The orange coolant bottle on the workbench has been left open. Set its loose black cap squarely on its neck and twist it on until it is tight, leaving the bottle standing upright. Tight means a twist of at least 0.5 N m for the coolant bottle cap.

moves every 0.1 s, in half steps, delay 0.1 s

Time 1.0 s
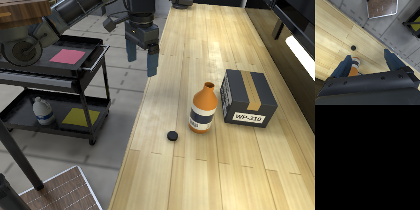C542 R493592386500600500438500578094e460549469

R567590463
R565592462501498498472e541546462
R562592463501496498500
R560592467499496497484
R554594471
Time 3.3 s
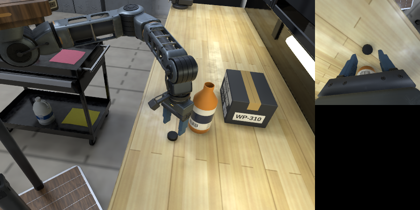C542 R520641372500600500434500575062e479577452

R498544499
R498532499e501514498
R498520499
R498508499500500500460
R498500499500500500460
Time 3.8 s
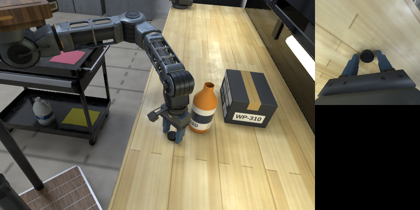C542 R520652372500600500434500575054e479583452

R497500501500500500460
R497498501498500499490
R498498499500500500490
R498498499500500500490
hold
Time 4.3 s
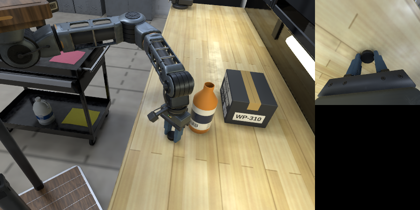C542 R520652372500600500434500575038e479584452

hold
hold
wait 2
R497480501500494500500
R497454501500484500500
R500414500500472500500
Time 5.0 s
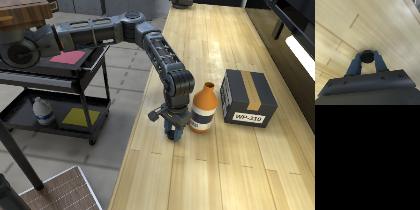C542 R520650372500600500432500573038e479583452

R504384502500460500500e492432498
R510370507500456500500e489420495
R515370510500454500500e488426492
R524374514500454500500e487432489
R536376522500456500500e487436485
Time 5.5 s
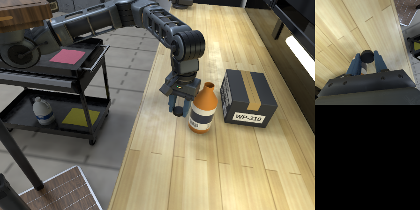C542 R522623373500600500411500546038e477567451

R550388529500456500500e491446478
R565402536500456500500e496456471
R573422542500458500500e500468467
R574442545501462498500e504478464
R559464535501472498500
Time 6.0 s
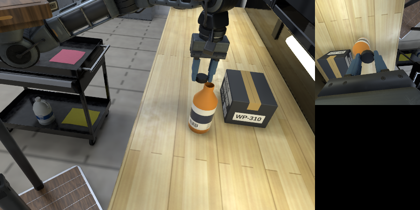C542 R540594383499600500400499503038e475553444

R537480520501484498500
R515492510
R503496504
hold
hold
hold
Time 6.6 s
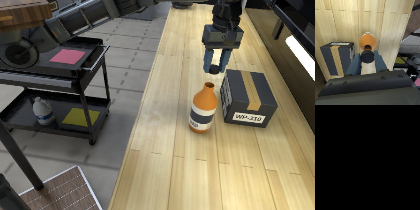C542 R547590387500600500400500492038e476551439

hold
R495512496e503502508
R494526495e505508513
R495532496e503514512
R496534498
R498528499
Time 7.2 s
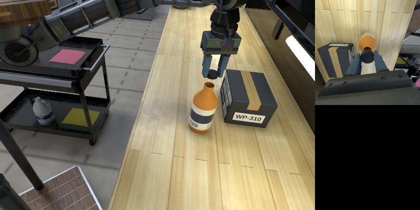C542 R546595387500600500400500492038e477553441

R498518499
R497510501
R497508501
R498506499
R496508498
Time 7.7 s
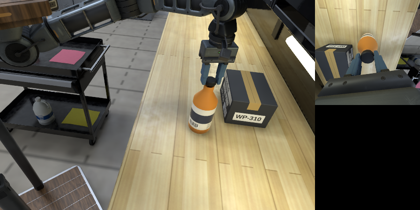C542 R547601387500600500400500492038e477556443

R498512499
R498520499
R498522499
hold
hold
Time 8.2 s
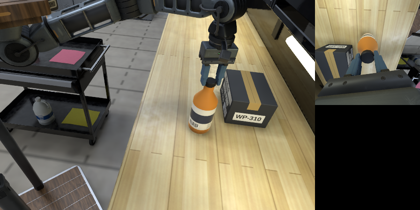C542 R547602386500600500400500493038e478557443

R498522499500530500500
R498522499500564500500e504516506
R498522499500590500500e504516506
R498522499501608498500e505524509
R498522499501618498500e505526509
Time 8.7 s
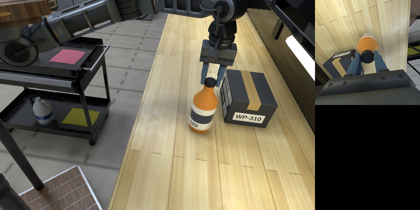C542 R547602386500600500405500532038e478558443

R498522499501614498500e505524507
R498522499501586498500e503520508
R498522499501556498500e503516508
R498522499501544498500e503516508
R498522499501540498500e504516506
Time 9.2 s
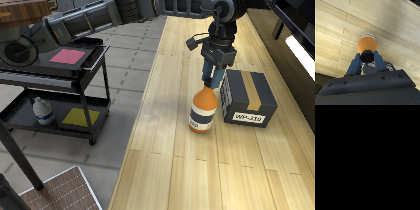C542 R547602386500600500462500592038e479560443

R498522499500540500500e501516507
R498522499500546500500e501516507
R498522499500572500500e504520506
R498522499501600498500e503520508
R498522499501616498500e503522508
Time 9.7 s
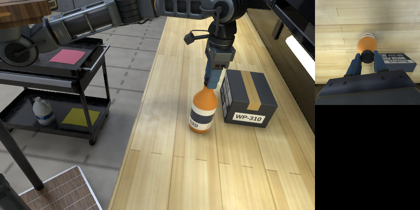C542 R547602386500600500507500600038e479562443

R498522499501618498500e506526505
R498522499503618499500e505522504
R498522499503620499500e502520505
R498522499503620499500e503518504
R498522499503620499500e503518504
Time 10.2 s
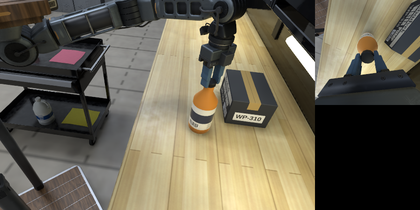C542 R547602386500600499591500541038e480564443

R498522499504620497500e501520507
R498522499502618496500e505520504
R498522499502608496500e505518504
R498522499502594496500e505516504
R498522499501566498500e501516507
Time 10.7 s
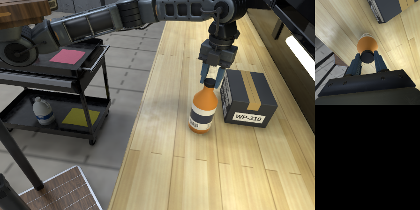C542 R547602386499600499580500440038e480566443

R498522499501538498500
R498522499501524498500
R498522499501522498500
R498522499501522498500
R498522499501524498500
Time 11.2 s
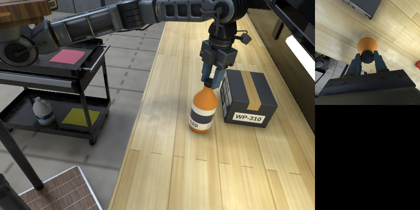C542 R547602386500600500551500414038e481567443

R498522499501536498500
R498496499500496500500
hold
hold
hold
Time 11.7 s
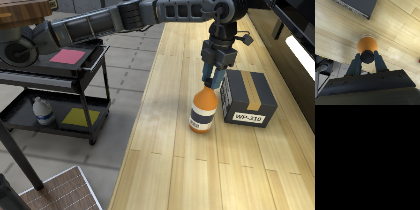C542 R547602386500600500546500411038e481567442

hold
R496496498500500500510e497490501
R496496498500500500507e494482504
R496486498e493478501
R496476498e495478496
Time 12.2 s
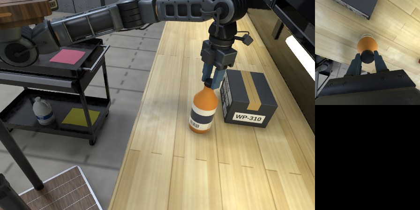C542 R547602386500600500546500411039e480565443

R497476501e498482495
R497482501
R498488499
R496494498
hold
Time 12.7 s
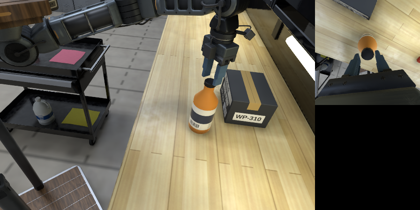C542 R547598386500600500546500411045e479561442

R497498501500500500478
R498496499
hold
hold
hold
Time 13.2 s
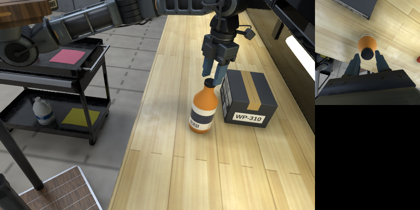C542 R547598386500600500546500411042e479561442

hold
hold
hold
R496498500
R496506500
R498512499
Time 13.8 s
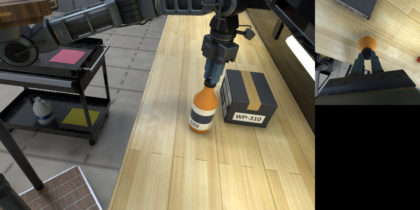C542 R547598386500600500546500411023e479561442

R500516500
R500520500
R501530498
R503536499
R503538499
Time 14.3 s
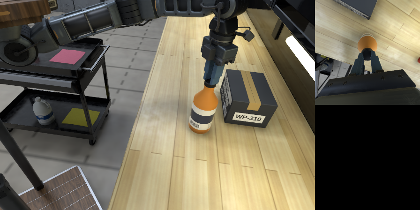C542 R547599386500600500546500411023e480562442

hold
hold
R503544499500516500500
R503548499500530500500
R503552499500536500500
R503554499500534500500e503530512
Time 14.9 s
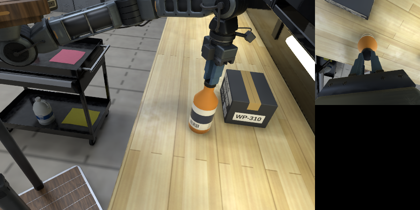C542 R547599386500600500537500407023e480563442

R503556499500528500500e499524515
R503556499499520502500e504530511
R503556499499512502500e503532512
hold
hold
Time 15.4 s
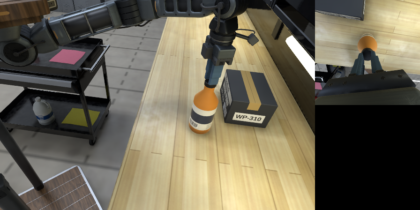C542 R547599386500600500518500402023e480563442

R503556499499510502500
R503556499500516500500
R503556499500516500500
R503556499499514502500
hold
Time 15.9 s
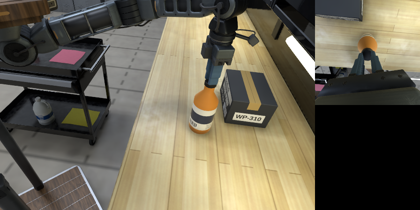C542 R547599386501600500512500401023e480563442

hold
R498526499
R496496498500504500540
R494466499498504495540e490480511
R489436499497504488540
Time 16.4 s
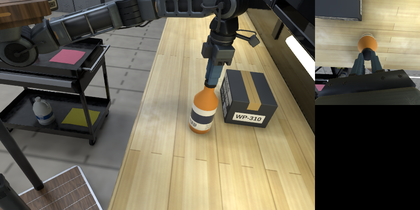C542 R547599386500600501509501400023e480563441

R472428502497502479540
R457438506496500476540
R453454506495500478540
R460470505496500485540
R477486502497500492536
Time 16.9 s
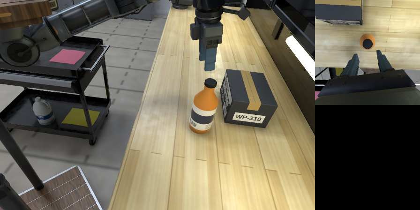C542 R540584387517599498507496400058e473555452

Re493494510
hold
hold
hold
hold
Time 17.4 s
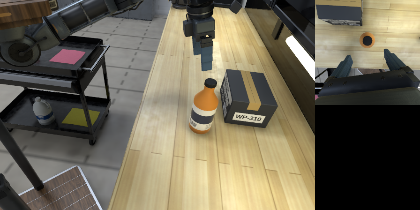C542 R537583388521598496507495400094e471554456

R496498498
hold
R496498498
hold
hold
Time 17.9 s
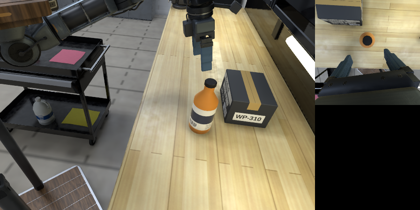C542 R537583388520598496507495400094e471554456

hold
hold
hold
hold
hold
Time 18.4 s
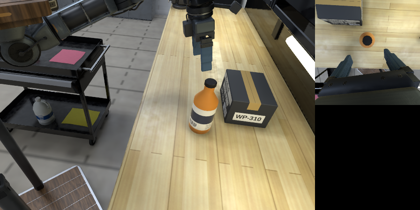C542 R537583387520598496507495400094e471554456

done
